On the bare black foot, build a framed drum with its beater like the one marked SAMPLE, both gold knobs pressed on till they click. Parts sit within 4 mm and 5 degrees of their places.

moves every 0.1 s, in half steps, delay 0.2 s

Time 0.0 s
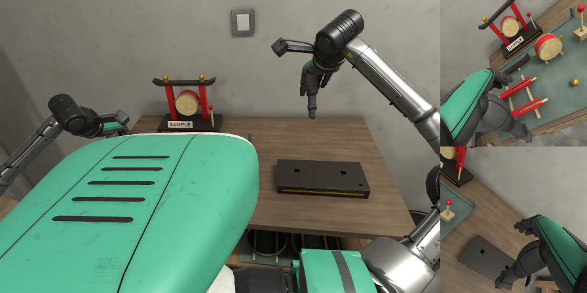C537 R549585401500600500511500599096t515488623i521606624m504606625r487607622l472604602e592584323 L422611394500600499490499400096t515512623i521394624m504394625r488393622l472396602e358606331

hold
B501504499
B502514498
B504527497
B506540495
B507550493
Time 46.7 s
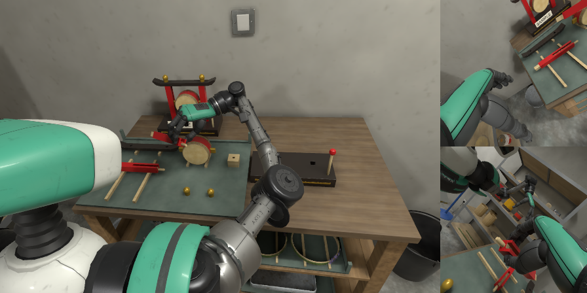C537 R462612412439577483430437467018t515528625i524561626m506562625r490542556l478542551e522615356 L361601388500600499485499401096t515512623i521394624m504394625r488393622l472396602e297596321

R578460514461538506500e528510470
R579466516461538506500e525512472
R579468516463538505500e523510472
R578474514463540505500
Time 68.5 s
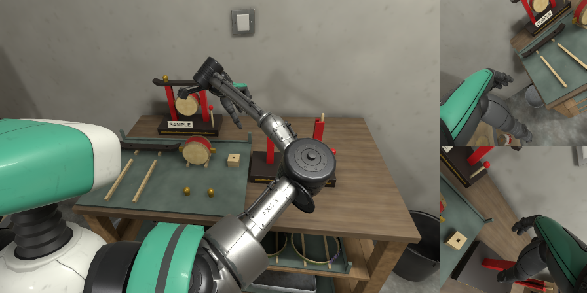C537 R504610432537593494516500599084t515497624i524597625m507596625r490540566l479539559e532590347 L361601388500600499485499401096t515512623i521394624m504394625r488393622l472396602e297596321

R397542528504498520500e456512539
R402542526504500518500
R416544522504500514500
R432544519503500512500
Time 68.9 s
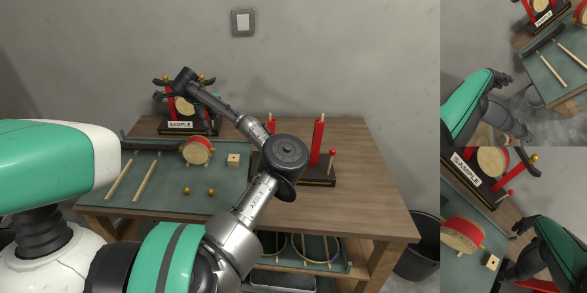C537 R483618437524597496516500599084t515497624i524597625m507596625r490540566l479539559e523593356 L361601388500600499485499401096t515512623i521394624m504394625r488393622l472396602e297596321

R462536512
R485526505
R497512499
R499504498
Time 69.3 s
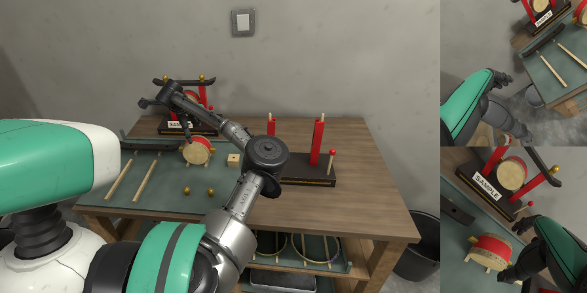C537 R466628442514599497516500599084t515497624i524597625m507596625r490540566l479539559e515598361 L360601388500600499485499401096t515512623i521394624m504394625r488393622l472396602e297596321

hold
hold
R503518501t500505500i500495500m500495500
R505536502503498501500
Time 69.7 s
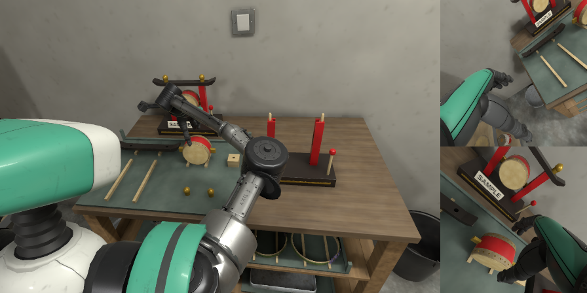C537 R465630442514599498516500599084t515497624i524597625m507596625r490540566l479539559e515599361 L361601388500600499485499401096t515512623i521394624m504394625r488393622l472396602e297596321

R505544502i500495500m500495500
R503538501t500504500i500495500m500495500e507510497
R500522500t500504500i500495500m500495500
Rt500504500i500495500m500495500
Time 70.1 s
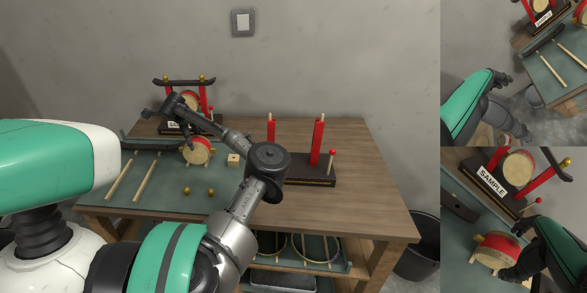C537 R466637443514599499515499599074t515502624i524591625m507591625r490540566l479539559e517602361 L361601388500600499485499401096t515512623i521394624m504394625r488393622l472396602e297596321

Rt500504500i500495500m500495500
Rt500504500i500495500m500495500
Rt500504500i500495500m500495500
Rt500504500i500495500m500495500
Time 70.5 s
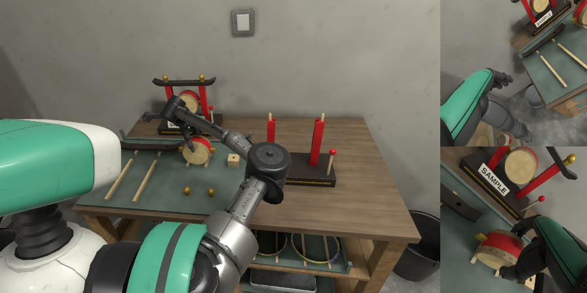C537 R466639443514599499515499599063t515507625i524584625m507584625r490540566l479539559e517602361 L361601388500600499485499401096t515512623i521394624m504394625r488393622l472396602e297596321

Rt500504500i500495500m500495500
Rt500499500i500499500m500499500
Rt501509500i499496500m500496499r500500499
Rt501520498i499492499m499492498r500500497l500500497
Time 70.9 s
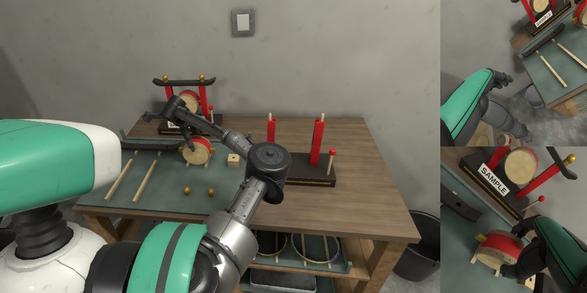C537 R466639443514599499515499599056t515509625i524580625m507580626r490540566l479539559e517602361 L361601388500600499485499401096t515512623i521394624m504394625r488393622l472396602e297596321

Rt502528496i499488499m499488497
R500490500i499488498r500500497
R502476499t502527495i499485498m500485497r500500497l501501498
R507452497m500485496r500500497l501501498
R516432493t501527495r500500497l501501498
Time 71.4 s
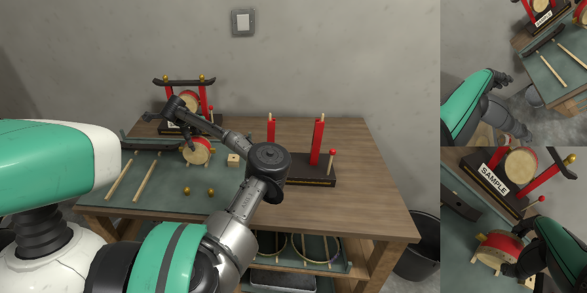C537 R466638443514599499515499599053t515512625i523579626m506579625r490540563l479539556e517602361 L361601388500600499485499401096t515512623i521394624m504394625r488393622l472396602e297596321

R531416486r500500497l500500498
R548410479
R560404473498500501500i499486498r500501497l500500498e528458475
R566404471
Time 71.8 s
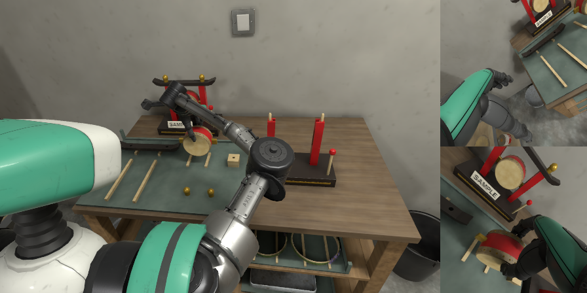C537 R468628442514599499515499599052t515511625i524579625m506578625r490540560l479541554e519597359 L361601388500600499485499401096t515512623i521394624m504394625r488393622l472396602e297596321

R572404470
R575408471m499486497r500501499l500501499
R583410475
R588416477497500499500
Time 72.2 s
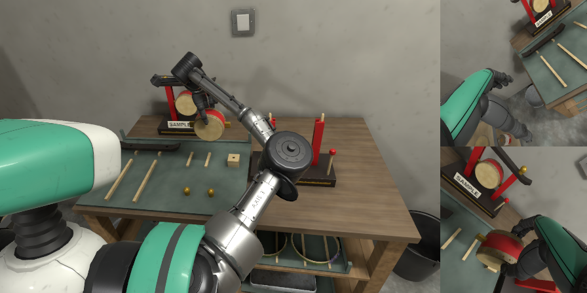C537 R483606436513599499515499599052t515511625i524579626m507578625r490541557l479541552e525590353 L361601388500600499485499401096t515512623i521394624m504394625r488393622l472396602e297596321

R591420478r499501499e519470470
R594426481e516470471
R601432482e513474475
R606440482498500501500
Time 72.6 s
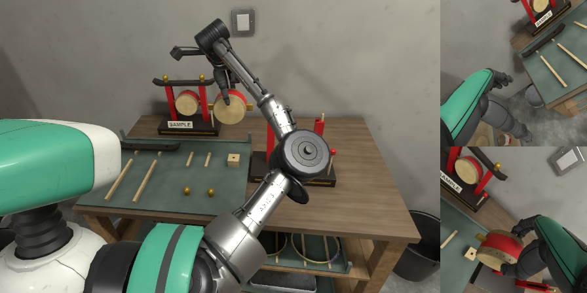C537 R501588431513599498515500599052t515511625i524579626m506579626r490542556l478541551e530584347 L361601388500600499485499401096t515512623i521394624m504394625r488393622l472396602e297596321

R610458482
R613478483
R607516486
R594550489500500500500
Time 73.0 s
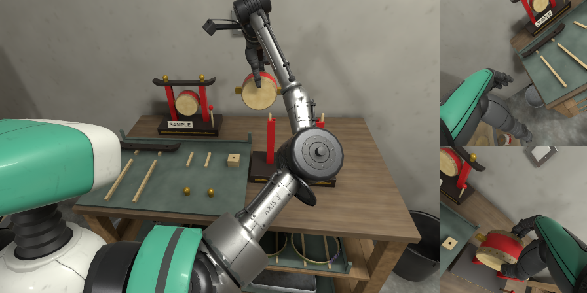C537 R524576427513599497515502599052t515511625i524579626m506579626r490542556l478542551e533580342 L361601388500600499485499401096t515512623i521394624m504394625r488393622l472396602e297596321

R574568494e533538466
R553566496e529532467
R529550496
R510532498
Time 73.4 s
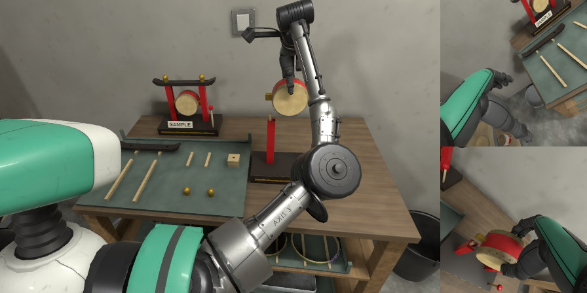C537 R544584425512599496515502599052t515511625i524579626m506579626r490542556l478542551e539585336 L361601388500600499485499401096t515512623i521394624m504394625r488393622l472396602e297596321

R499512498500500500500
hold
R499498498
hold
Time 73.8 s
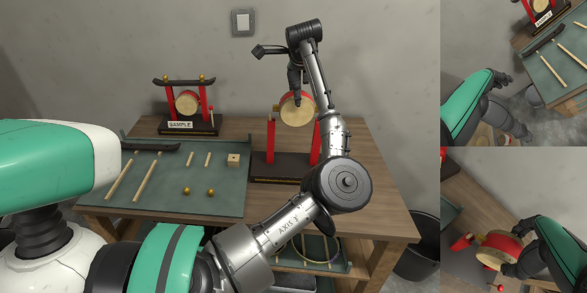C537 R548592425513599496515502599052t515511625i524579626m506579626r490542556l478542551e542589333 L361601388500600499485499401096t515512623i521394624m504394625r488393622l472396602e297596321

hold
R501502502
R503506501502500499500
R503510501
R502510499502500499500
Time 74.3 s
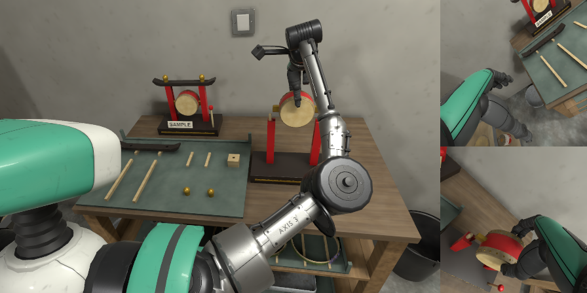C537 R548592425513599496515502599052t515511625i524579626m506579626r490542556l478542551e542589333 L361601388500600499485499401096t515512623i521394624m504394625r488393622l472396602e297596321

R499510498
R499510498
R500510500
R500510500
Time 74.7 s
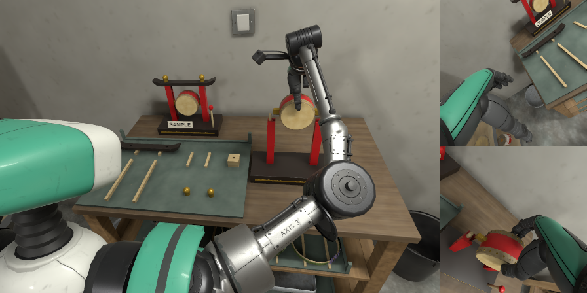C537 R548595425513599497515501599052t515511625i524579626m506579626r490542556l478542551e543591331 L361601388500600499485499401096t515512623i521394624m504394625r488393622l472396602e297596321

R499510498
R499510498
R500510500
R500510500
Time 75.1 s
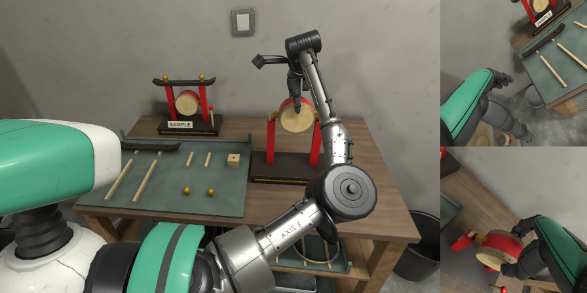C537 R548598425513599497515501599052t515511625i524579626m506579626r490542556l478542551e544592330 L361601388500600499485499401096t515512623i521394624m504394625r488393622l472396602e297596321

R500510500
R499510498
R499510498
R499508498
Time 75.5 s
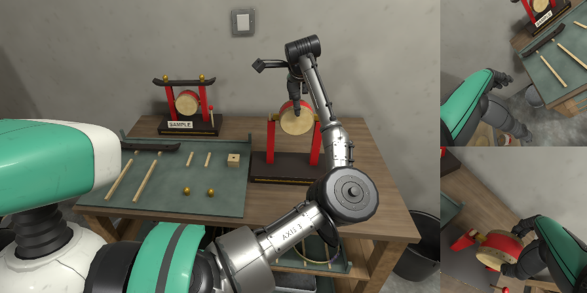C537 R548600425513599497515501599052t515511625i524579626m506579626r490542556l478542551e545593330 L361601388500600499485499401096t515512623i521394624m504394625r488393622l472396602e297596321

hold
R500500500
R500498500
hold
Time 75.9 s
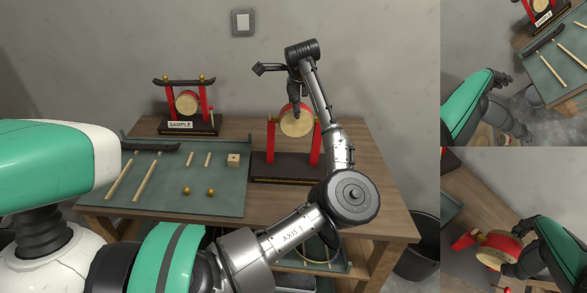C537 R548602425513599497515501599052t515511625i524579626m506579626r490542556l478542551e545594329 L361601388500600499485499401096t515512623i521394624m504394625r488393622l472396602e297596321

R500502500
R500518500
R499538498
R499554498
R500562500
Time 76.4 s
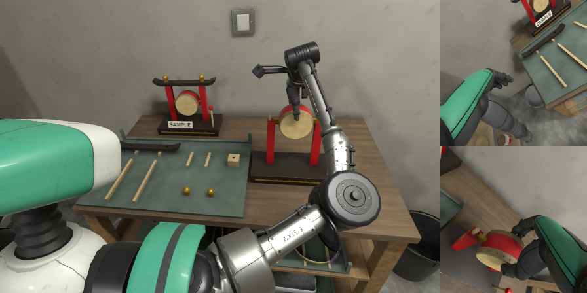C537 R548603425513599497515501599052t515511625i524579626m506579626r490542556l478542551e545595329 L361601388500600499485499401096t515512623i521394624m504394625r488393622l472396602e297596321

R500562500e509516481
R499554498e508510479
R499538498
R499526498
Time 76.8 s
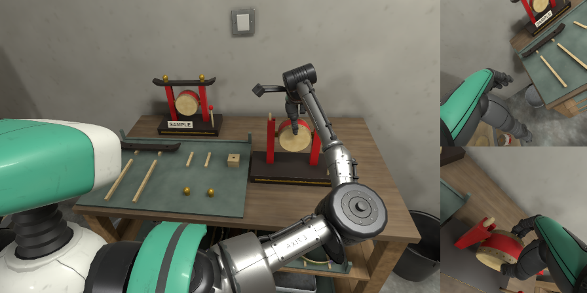C537 R548617425513599497515501599052t515511625i524579626m506578626r490542556l478542551e547599325 L361601388500600499485499401096t515512623i521394624m504394625r488393622l472396602e297596321

R500516500
R500512500
hold
hold
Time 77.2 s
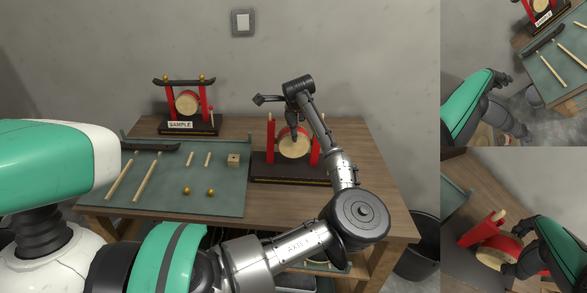C537 R548623425513599497515501599052t515511625i524579626m506579626r490542556l478542551e548600323 L361601388500600499485499401096t515512623i521394624m504394625r488393622l472396602e297596321

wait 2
R500496500t500525496i499487498m500488497r500501500
Rt500511499i499494499m500494499
R500496500t500499500i500501500m499500500r500499500
Rm500501500r500499500
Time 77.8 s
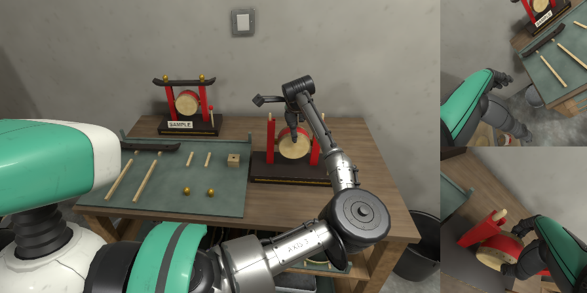C537 R548623425513599497515501599053t514511625i524579626m506579626r490542556l478542551e548601323 L361601388500600499485499401096t515512623i521394624m504394625r488393622l472396602e297596321

Rt500499500i500502500m500502500
R499494498t500499500i500502500m500502500
R500486500t500497500i500504500m500504500
R500476500t500492500i500509500m500510500r500500503l500500503
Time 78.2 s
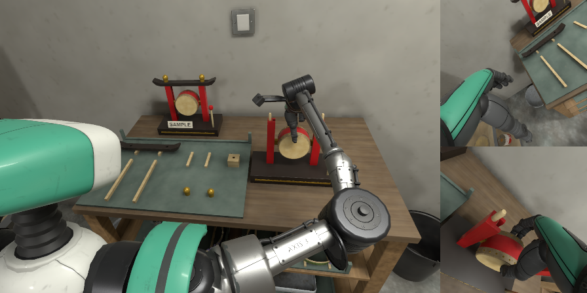C537 R548623425513599497515501599057t514508625i524581625m506581626r490542556l478542551e548601323 L361601388500600499485499401096t515512623i521394624m504394625r488393622l472396602e297596321

R500454500i500510500m500510500r500499504l500499503
R496436500t501496500r500499507l501498506
R475430502
R449436507501500502500r500500504l500500503
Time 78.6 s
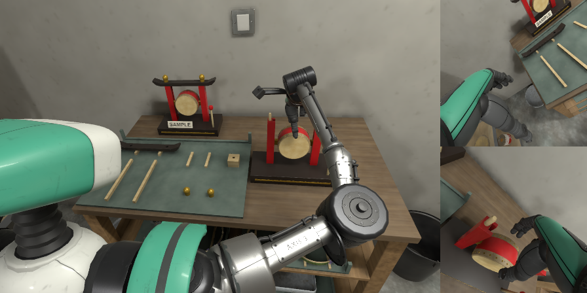C537 R548616425513599498515501599074t514501625i524590626m506590626r490541560l478541554e548599324 L361601388500600499485499401096t515512623i521394624m504394625r488393622l472396602e297596321

R419454514502500504500r500500502l500500502
R396470517502500505500r500500502e481482532
R382480519501502506500
R377486519501502506500l500500501
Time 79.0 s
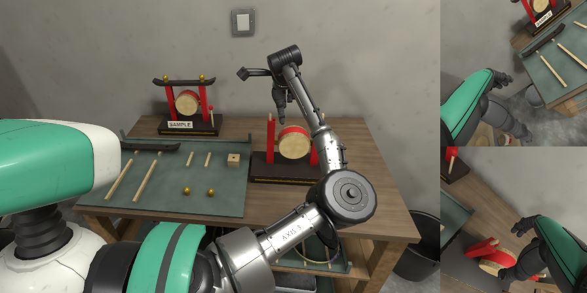C537 R535604427511599498515500599076t515501625i524592626m506592626r490540565l478540558e545595330 L361601388500600499485499401096t515512623i521394624m504394625r488393622l472396602e297596321

R375496520501500506500
R376502522501500506500e464490548
R377508523501500508500e462490547
R378514525501500508500e456494550
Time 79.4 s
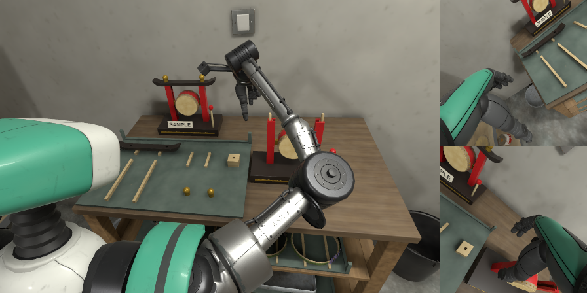C537 R509602431507600499515500599076t515501625i524592626m506592626r490541566l478540559e539593339 L361601388500600499485499401096t515512623i521394624m504394625r488393622l472396602e297596320

R380524526501500508500e453502551
R382534525501500508500e448504551
R384540529503500507500
R387542530503500507500
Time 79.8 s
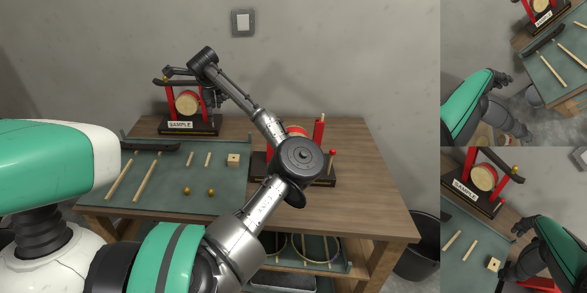C537 R483606436501600500516500599076t515501625i524592626m506592626r490541566l478540559e529591350 L361601388500600499485499401096t515512623i521394624m504394625r488393622l472396602e297596321

R390550533501500506500
R392550537501500508500
R393554540503500507500e429514538
R396554541503500507500e422512536
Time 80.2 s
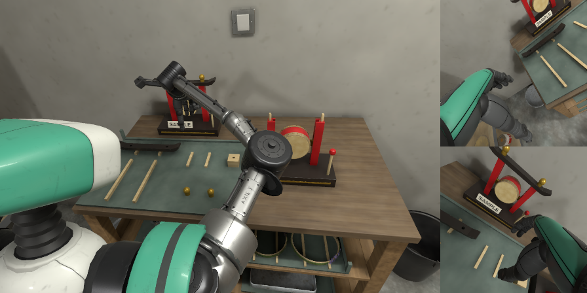C537 R459616443496600500516500599076t515501625i524592626m506592626r490541566l478540559e516594360 L361601388500600499485499401096t515512623i521394624m504394625r488393622l472396602e297596321

R398556542502500505500e416516533
R399560544502500505500e409522527
R405558546503500507500e403522523
R410556544503500507500e405520511
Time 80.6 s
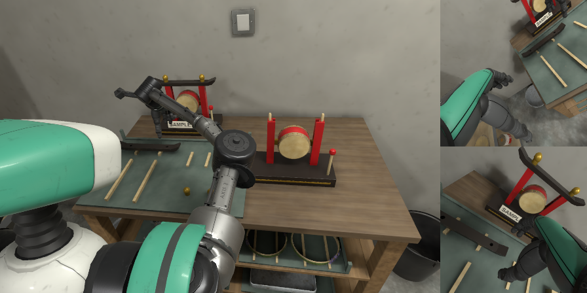C537 R436628452492600501516501599076t515501625i524592626m506592626r490541566l478540559e499597368 L361601388500600499485499401096t515512623i521394624m504394625r488393622l472396602e297596321

R424558536e411510506
R439554529504502505500e424508501
R465542520
R487528510
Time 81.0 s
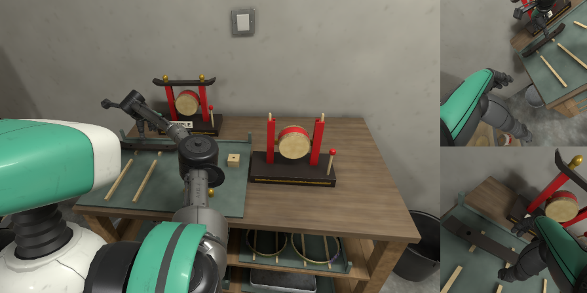C537 R418640460488599501516501599076t515501625i524592626m506592626r490541566l478540559e478601371 L360601388500600499485499401096t515512623i521394624m504394625r488393622l472396602e297596321

R500516504
R501504502
hold
hold
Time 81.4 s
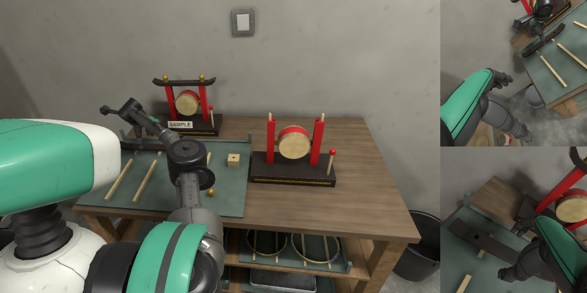C537 R415646462486599503516500599076t515501625i524592626m506592626r490541566l478540559e471603370 L361601388500600499485499401096t515512623i521394624m504394625r488393622l472396602e297596321

R505516502500498500500t500504500i500496500m500495500
R511536504
R511544504t500504500i500496500
R503536503t500504500i500496500m500495500
R500522500t500504500i500496500m500495500
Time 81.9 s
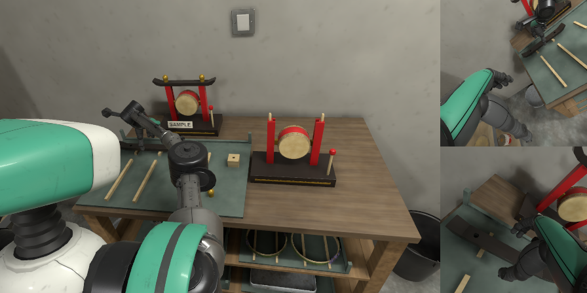C537 R415650463486599502515500599070t515504625i524589626m506588626r490541566l478540559e472605371 L360601388500600499485499401096t515512623i521394624m504394625r488393622l472396602e297596321

Rt500504500i500495500m500495500
Rt499504500i500495500m500495500
Rt499504500i500495500m500494500
Rt500504500i500495500m500494500
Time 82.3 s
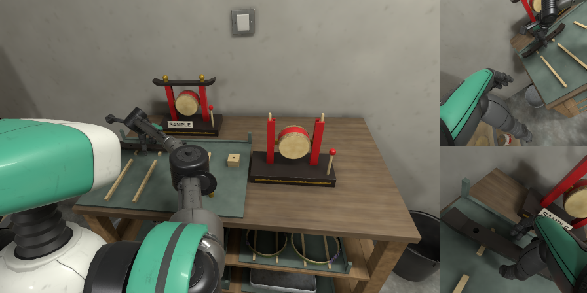C537 R416655463486599502515500599060t516508625i524584626m506582626r490541566l478540559e472608370 L360601388500600499485499401096t515512623i521394624m504394625r488393622l472396602e297596321

Rt500504500i500495500m500494500
Rt500504500i500495500m500494500
Rt500504500i500495500m501494500
Rt500504500i500495500m501494500
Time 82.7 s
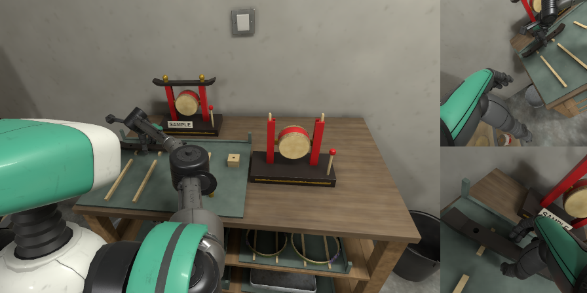C537 R416655463486599503515500599048t515513625i524578626m506575626r490541566l478540559e472607370 L361601388500600499485499401096t515512623i521394624m504394625r488393622l472396602e297596321

Rt500505500i500494500m500494500
Rt500505500i500495500m500494500
Rt500505500i500494500m500494500
Rt500505500i500494500m500494499
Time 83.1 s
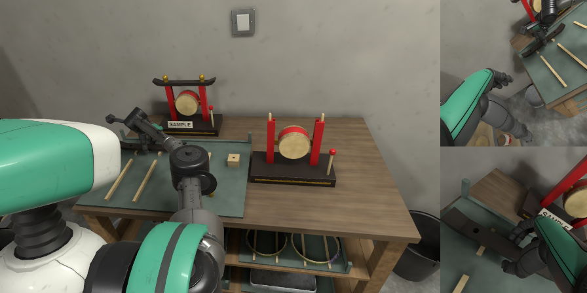C537 R416655463486599503515500599036t515518625i524571626m507568626r490541566l478540559e472607370 L361601388500600499485499401096t515512623i521394624m504394625r488393622l472396602e297596321

Rt500502500i500494500m500498499
Rt500501500i500494500
Rt500504499i500499499m500497499
Rt501514497i499495498m499493498r500500499l501500499
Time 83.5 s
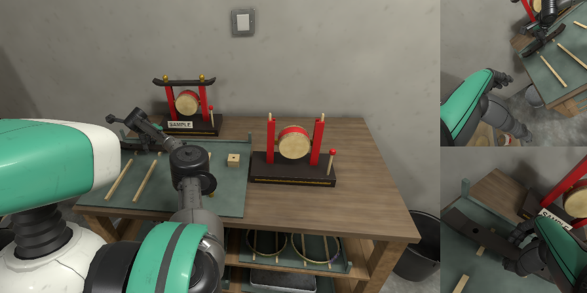C537 R416655463486599503515500599028t515521625i524564626m507563626r490541566l478540559e472607370 L361601388500600499485499401096t515512623i521394624m504394625r488393622l472396602e297596321

Rt502524494i498491497m499489496r500500497l501500497
R500498500t502529491i498487496m499487494
R500488500r500500497l501500497
R504474498m499486494r500500497
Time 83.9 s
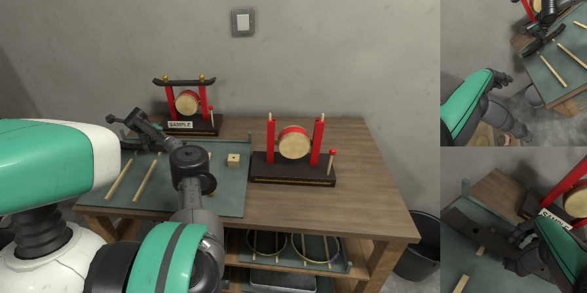C537 R416655463486599503515500599025t515523624i523563625m506562626r490541565l479540558e472607370 L361601388500600499485499401096t515512623i521394624m504394625r488393622l472396602e297596321

R515450495t502527492l500500498
R533430490r500500497l500500498
R558420483e574462498
R579420476m500486494r500501497l500501498e594464491
